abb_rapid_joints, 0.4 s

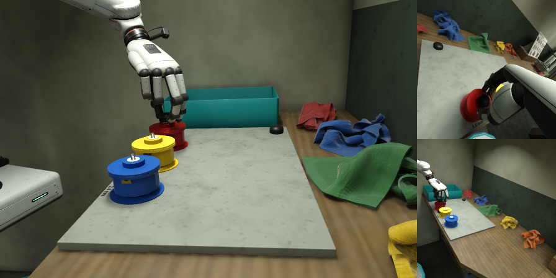R joints -54 3 110 -62 78 75, 452 323 904, -1 -1 -100, 89 -45 -1, 49, tips 21 31 177, 33 101 178, 9 101 178, -14 57 94, -30 55 85. Torso joints 355. Base. Camera 898 -397 1095, -40 87 -30, 92 40 -5
MoveAbsJ [-53.9,3.4,110.4,-62.3,78.0,75.1], vmax, fine, tool0;
g_MoveTo 48.5;
Set_thumb [21.2,31.4,176.7];
Set_index [33.3,101.2,178.0];
Set_middle [9.1,101.3,178.4];
Set_ring [-14.0,57.0,93.6];
Set_little [-30.2,55.1,84.6];
Set_torso [355.5];
Set_base [0.0,0.0,0.0];

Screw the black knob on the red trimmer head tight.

MoveAbsJ [-49.5,-5.5,120.2,-54.0,53.9,58.5], vmax, fine, tool0;
g_MoveTo 32.3;
Set_thumb [21.3,38.4,176.7];
Set_index [33.3,92.5,178.0];
Set_middle [9.1,90.6,178.4];
Set_ring [-13.6,56.9,93.1];
Set_little [-29.9,55.2,83.8];
Set_base [0.0,0.1,0.0];
